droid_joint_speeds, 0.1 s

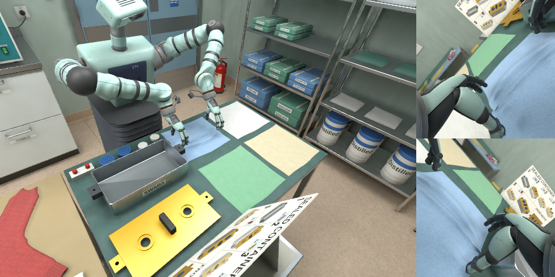R joints 118 34 -100 107 -141 84 -97, 511 25 887, 0 0 -100, 100 -1 0, 76, tips 10 -5 104, 22 84 103, 2 84 107. L joints -48 144 51 118 74 -50 103, 512 222 889, 0 0 -100, -100 1 0, 79, tips 10 6 104, 23 -86 104, 2 -87 106. Torso joints 170. Base. Camera 1127 -379 1517, -56 52 -65, 64 76 6

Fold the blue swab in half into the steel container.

[-0.01, 0.00, -0.02, 0.05, -0.04, 0.02, 0.06, 0.00, 0.000, 0.000, 0.000, 0.000, 0.000, 0.000, 0.000, 0.000, 0.000, -0.04, 0.02, 0.00, 0.03, -0.08, -0.01, 0.10, 0.00, 0.000, 0.000, 0.000, 0.000, 0.000, 0.000, 0.005, -0.014, -0.003, 0.000, 0.000, 0.000, 0.00]
